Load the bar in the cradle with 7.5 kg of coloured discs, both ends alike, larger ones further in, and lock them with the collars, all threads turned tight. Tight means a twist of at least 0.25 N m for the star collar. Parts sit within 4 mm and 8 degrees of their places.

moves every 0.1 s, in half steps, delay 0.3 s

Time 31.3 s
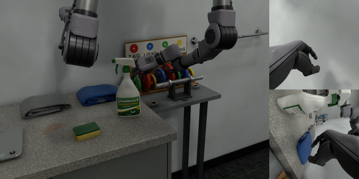C522 R496598543447571547420478444018t515524624i522569626m505543574r489540566l473538559e574542473 L425530546469555578506582444016t515476624i522433625m505457574r489460566l473463560e455536418

R468466530492494498500 L561554534471542518500
R469468528494496499500 L559578537462536517500
R470468531494496499500 L561598543454530515500
R472470528495496497500 L558608544450518510500
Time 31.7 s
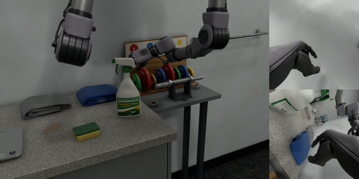C522 R490592549448574542422477442018t515524624i522569626m505543574r489540566l473538559e571543479 L436534551483561578482576437018t515476624i522431626m505457574r489460566l473462560e451536422

R476474525495494497500 L561612546446508505500
R482480519494496499500 L568604542446500501500
R484482516494498499500 L572592543447494499500
R483484513497498498500 L568570534453492498500
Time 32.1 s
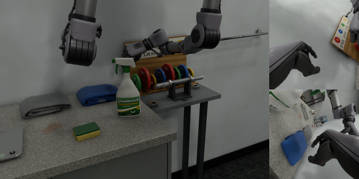C522 R484585555448577537423476441018t515524624i522569626m505543574r489540566l473538559e566543487 L449555559490580559461551423018t515476624i522431626m505457574r489460566l473462560e455541436

R485484514498498499500 L551542523466494498500
L524520510481496500500
R497496501 L510506503
hold
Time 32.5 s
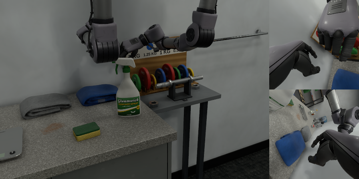C522 R480581558449579533424476440018t515524624i522569626m505543574r489540566l473538559e562543493 L463575566489596525464520409018t515476624i522431626m505457574r489460566l473462560e472544456

hold
L500500500 B500500499
B499502493
B498506480
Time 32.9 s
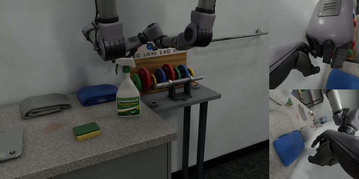C522 R479580559449579532424475440018t515524624i522569626m505543574r489540566l473538559e561543494 L467577567489598517465512407018t515476624i522431626m505457574r489460566l473462560e476544460

B498512465
B497516451
B496520439
R500500500 B496521432
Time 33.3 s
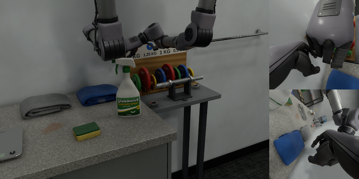C522 R481580559449579534423475442018t515524624i522569626m505543574r489540566l473538559e561543493 L468577568489598517463512408018t515476624i522431626m505457574r489460566l473462560e475544460

B496523427
B496524426
B496524427
B496522430
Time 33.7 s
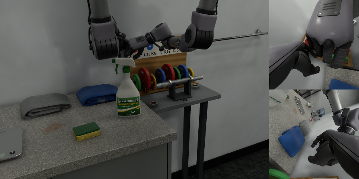C522 R491580562455579542414475455018t515524624i522569626m505543574r489540566l473538559e559543483 L480577572492598519448512415018t515476624i522431626m505457574r489460566l473462560e469544465

B496520436
B496517446
B497513460
B498508473
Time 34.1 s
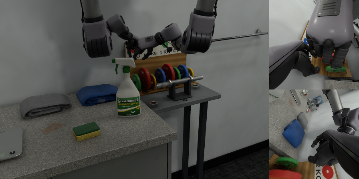C522 R504580563465579550407475475018t515524624i522569626m505543574r489540566l473538559e554543471 L496577575496598520431512428018t515476624i522431626m505457574r489460566l473462560e463544473

B500503489
hold
hold
hold
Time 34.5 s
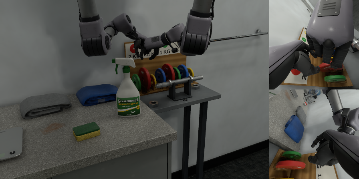C522 R513580562472579554404475487018t515524624i522569626m505543574r489540566l473538559e550543464 L506577575499598520422512438018t515476624i522431626m505457574r489460566l473462560e459544479

hold
hold
R500530523 L500530523
R500560547500498500500 L500558547500498500500
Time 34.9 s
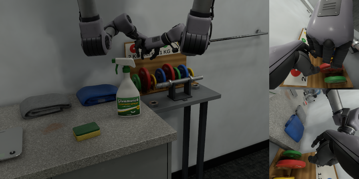C522 R513580562472579554404475487018t515524624i522569626m505543574r489540566l473538559e550543464 L506577575499598520422512438018t515476624i522431626m505457574r489460566l473462560e459544479

R501572561 L499570560
R500566556499498497500 L501564554
R500544532499498497500 L500544532
R502516513 L499516513
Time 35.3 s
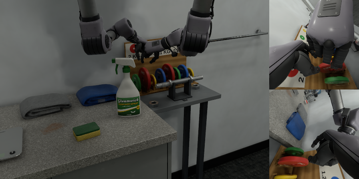C522 R513588569472579554404475486018t515524624i522569626m505543574r489540566l473538559e552542470 L506585582499598520423512437018t515476624i522431626m505457574r489460566l473462560e459543483

R501502498
hold
hold
hold
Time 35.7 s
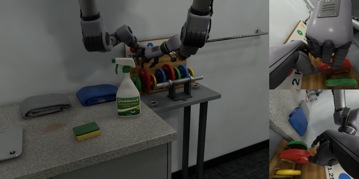C522 R513596574472580553404476485018t515524624i522569626m505543574r489540566l473538559e554540480 L506593587499598520423512437018t515476624i522431626m505457574r489460566l473462560e459542490

R500510500 L500510500
R499522502 L502520501
R501534503 L502532501
R502540501t500501500i500498500 L499540502t500498500i500502500
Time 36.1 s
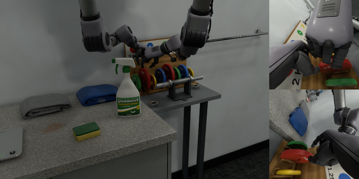C522 R513595574472580554404476485018t515524624i522569626m505543574r489540566l473538559e554540480 L506593587499598520423512437018t515476624i522431626m505457574r489460566l473462560e459542490

R502540501t500503500i500496499 L499542502t501496499i500503499r500500499
R500536500t501511498i499489497m500500498r500500498l500500499 L499536502t501489498i499510498m500500498r500500498l500500498
R499526502t500501500i500499500m500501500r500500501l500500501 L500526500t500499500i500501500m500499500r500499500l500500499
R500518500t500505499i499495499m500500499r500500499l500500499 L500518500t500494499i500505499m500500499r500500499l500500499
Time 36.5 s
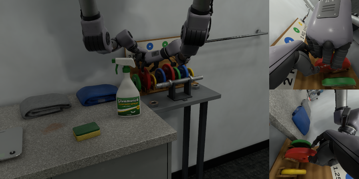C522 R513604575472580553404476485016t515525624i522567625m505543574r489540566l473538559e555539484 L506601588499598520423512437015t515475624i522433625m505457574r489460566l473462560e459542492

Rt499496501i500505501m500500501r500500501l500500501 Lt499505501i500495501m500500501r500500501l500500501
Ri500503501 L500502500i500496501
Ri501504501
Lt500501500i500499500
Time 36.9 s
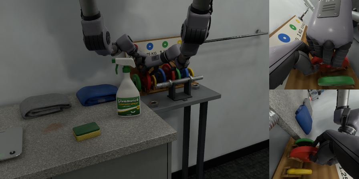C522 R512608575472580553404476485009t515530623i522563624m505544573r489540565l473538559e555538486 L506605588499598520423512437008t515469623i522437625m505456574r489460565l473462558e459541493

Rt500502500i500499500 Lt501498500i500502500
Rt500505500i499495500 Lt500495500i499505500
hold
Rt500504500i499495500 Lt500496500i500505500
Rt500504500i499495500 Lt500497500i499505500
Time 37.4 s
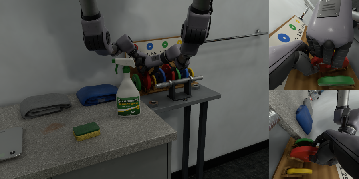C522 R513608575472580554404476485013t515528624i522566626m505544574r489540566l473538560e555538486 L506605588499598520423512437013t515473624i522434626m505456574r489460566l473462559e459541493

Rt501500500i500498500 Lt500496500i500501500
Rt502516494i499483493m500500499r500500499l500500498 Lt501492498i499510497m500500499
Rt504532485i497468482m500500497r500500497 Lt503475490i498526487m500500497r500500497l500500498
Rt506543476i497459473l500500497 Lt506461479i497539475
Rm500500497r500500497 Lt507459477i497542472m500500497r500500497l500500497
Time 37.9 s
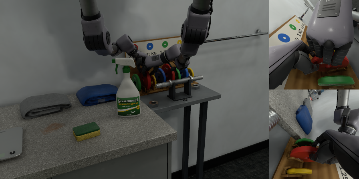C522 R513608575472580553404476485007t515531624i522562626m505544574r489540566l473538560e555538486 L506605588499598520423512437006t515468625i522438626m505456574r489460566l473462559e459541493

Ri497460473m500500497r500500497l500500498 L500500500t508459477m500500497r500500497
R499500502m500500497l500500498 L500502500m500500497l500500498
R499502502m500500497r500500497l500500498 L499504502500500500500i496542472m500500497r500500497l500500498
R499504502 L500506500m500500497r500500497l500500498
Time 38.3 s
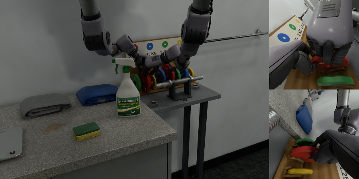C522 R513608575472580553404476486003t513534623i522560625m505544571r489540562l473538557e555538486 L506605588499598520423512437002t513465623i522440625m505456571r489460563l473462557e459541493

R498506499t509541477i497459473m500500497r500501497l500501498 L500506500
R498508499 L501508498m500500497r500499497l500499498
Rm500500497r500501498l500501498
R498502499 L501502498
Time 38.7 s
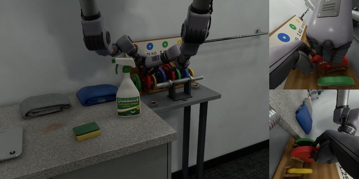C522 R513608575472580554404476486002t512535623i522560625m505544567r489540559l473538555e556538487 L506605588499598521423513437002t513465623i522439625m505456567r489460559l473462554e459541493

R498496499 L500498500m500499498r500499499l500499498
R497492501t510540477i497459472m500501499r500501499l500501498 L500494500
R497486501 L500486500
R499472502 L500474500
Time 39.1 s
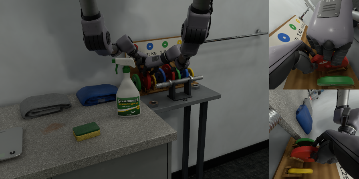C522 R513608575472580554404476486002t512535623i522560625m505544564r488541557l473539553e556538487 L506605588499598520423512437002t513465623i522439625m505456564r488459557l473461553e459541492

R501460503 L502460504
R501450505500500500500 L504450505498500499500
R504450505496500500500 L505442503497500498500
R516456500485500494500 L516454500485500494500
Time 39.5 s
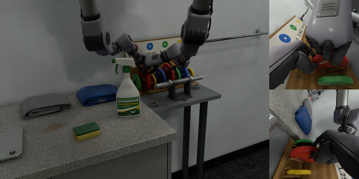C522 R513605574472580553404476486003t513535623i522560625m505545563r488542556l472540551e555539485 L506603587499598520423512437003t513465623i522440625m505455563r488458556l472461551e459542492

R529462494476500490500 L526470495474502489500
R532458484470498487500 L529480487469502486500
R521456476468498488500 L520478477469502486500t511460477i497543471r500499500l500499500
R503458464466500487500 L503480464468500488500
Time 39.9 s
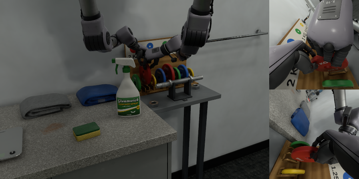C522 R514597573475585547403478488003t514535623i522560625m505545563r488542556l472540551e555540482 L508595586502599513424509436003t512465623i522440625m505455563r488458556l472461551e459542492

R486464457468500488500 L486482457468500488500
R473474447468500488500 L475496444469500486500
R471488439468500488500 L473510435469502486500
R480506435470500487500 L483528430470502487500
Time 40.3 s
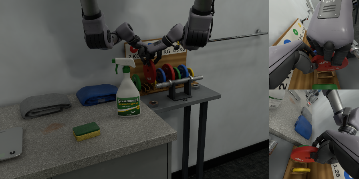C522 R518590566483595527401485492003t513535623i522560625m505545563r488542556l472540551e556540482 L512592580511599490424502435003t513465623i522439625m505455563r488457556l472460551e460540496

R494518439474500489500 L498540429472500488500
R507528441477498491500 L510548432476500490500
R515534444479498492500 L519550437479500492500
R516530454482500494500 L519542448483502493500
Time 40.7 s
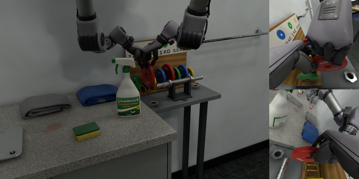C522 R514591552493600505400493495003t513535623i522560625m505545563r488542556l472540551e549540477 L508595565520593469424495435003t513465623i522439625m505455563r488457556l472460551e454542492

R512518468489500496500t510540477i497458472r500501500l500501500 L516530465489502496500
R507504488 L509514485
R503496499 L505504496498500499500
hold
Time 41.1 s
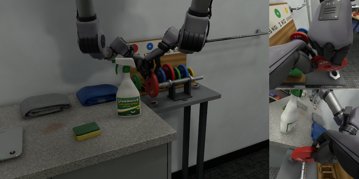C522 R517599540498600491400498495003t513535623i522560625m505545563r488542556l472540551e550542472 L511605552526586457424491436003t513465623i522439625m505455563r488457556l472460551e454543487

R497492505499500502500
hold
hold
R506492506499498502500 L505498503499498502500
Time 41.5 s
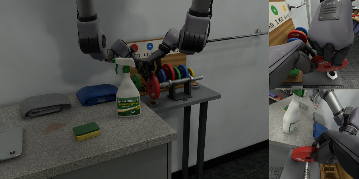C522 R518600539499600490400498495003t514535623i522560625m505545563r488543556l472541551e550542471 L512606550526586455424490436003t513465623i522439625m505455563r488457556l472460551e455543486

R514492508501496503500 L511500504
R520492509501496503500 L518498506499498502500
R519492511 L519498507
R519492511500498500500 L519498507
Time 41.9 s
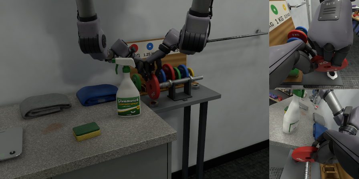C522 R519600539498599489400497494003t514535623i522560625m505545563r488543556l472541551e551542471 L513607550526586455424489435002t513465623i522439625m505455563r488457556l472460551e456543486

R521492512 L521498508
R522490513 L522496511
R524490514 L525496513t512461477i497544470
R531490518 L533496515
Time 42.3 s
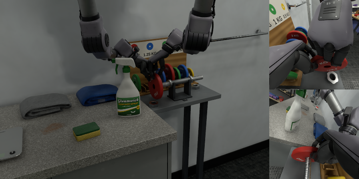C522 R523600540498599490400497493003t514535623i522560625m505545563r488543556l472541551e554542473 L517607552526586455425488435002t513464623i522439625m505455563r488457556l472460551e458543487

R539492521 L541496517
R542490523 L544496519
R542490523t511541477 L543496518
R535490519 L537496515
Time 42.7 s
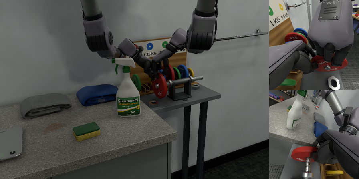C522 R528600542498599490400497493003t514535623i522560625m505545563r488543556l472541551e558542475 L522607554526586455425488435003t514465623i522439625m505455563r488457556l472460551e462542490

R528490516 L528496512
R516492512 L518498508
R511492509 L512498507
R506490506 L507496504
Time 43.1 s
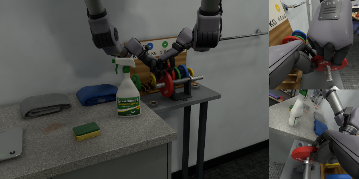C522 R536600546498599490400497493003t515534623i522560625m505545563r488543556l472541551e565541479 L530607557526586455425488435002t514464623i522439625m505455563r488457556l472460551e467539496

R503490506
hold
hold
hold
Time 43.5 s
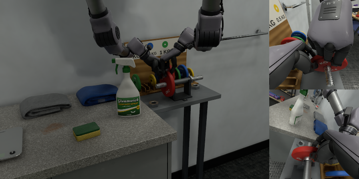C522 R538600547497599490400497493003t515535623i522561625m505545563r488543556l472541551e567541480 L532607558525586455425488435002t514464623i522439625m505455563r488457556l472460551e469539498

R500496504t507534484i497464479 L503504499t510468484i497538478
Rt503514495i499485494 Lt504487495i499516494
Rt501500500i500501500 L502500501500498500500t500501500i500499500
Rt501500500
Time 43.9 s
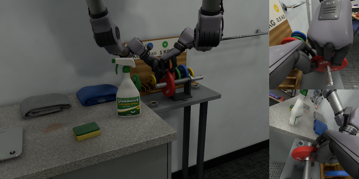C522 R538600547497599490400497493003t515535623i522561625m505545563r488543556l472541551e567540480 L532607558525586455425488435002t514464623i522439625m505455563r488457556l472460551e469539497

Ri500501500 Li500499500
Rt500500499 Lt501499500i500499500
Rt500498499i500501499 Lt501501500i500497500
Rt500492500i501505500m500499503r500499502l500499502 Lt502507500i501494500m500501503r500501502l500501502
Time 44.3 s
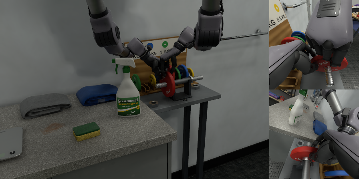C522 R538600547497599490400497493007t515533624i522564626m505545563r488543556l472541551e567540481 L532607558526586456425489434006t513467624i522437626m505455563r488457556l472460551e469539497

Rt500491501i501507500m500499506r500498506l500499504 Lt502509500m500501506r500502506l500502505
Rt500494501m500500506r500497507l500499504 Li500497500r500503507l501502506
R501500498i500501500m500500506r500498506l500499505 Lt501503501i500500499m500500506r500502506l500501505
R501490498i500498500m500500505r500499504l500499504 L499492506t500500501i500501500m500500506r500500504l500501503
R501476498t500501500r500500503l500499504 L495480513r500500503l500500502
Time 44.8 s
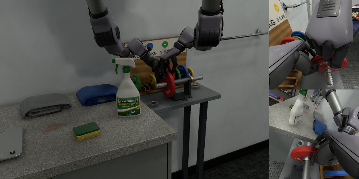C522 R538600547498599490400497493015t515526624i522568626m505544566r488542558l472540553e567540481 L533607558526586456425489434014t514473624i522432626m505456566r488458558l473461553e469539497

R501458498m500500502l500499502 L492462521t500499500
R501442498t500499500i500501500 L488450523t500501500i500499500l500500501
R501440498t500499500i500501500m500500501 L493446517t500501500
R501442498 L496446507
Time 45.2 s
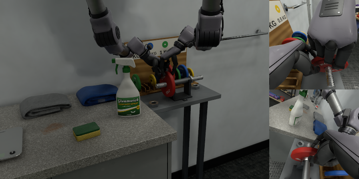C522 R539596547498599490400497493017t515524624i522569626m505544573r489540565l473538559e567541479 L532605560526586456425489434017t515476625i522432626m505456574r489460565l473462559e469538498

R501464498 L501466498
L501486498
L500498500
hold
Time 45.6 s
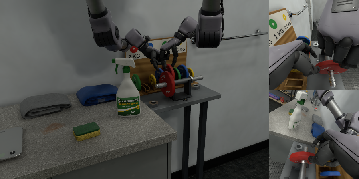C522 R539586547498599490400497493018t515524624i522569626m505544574r489540566l473538559e567541479 L531595563526586456426489434018t515476625i522431626m505456574r489460566l473462559e468539498

hold
B502494504
B504482510
B508467517
B511455523
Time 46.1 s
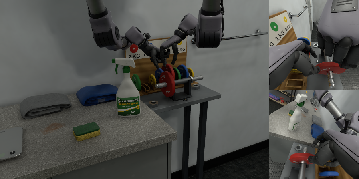C522 R539584547498599490400497493018t515524624i522569626m505544574r489540566l473538559e567541479 L531593563526586456425488434018t515476625i522431626m505456574r489460566l473462559e468539497

B514447528
R500498500 B516441531
B516439532
B515441531
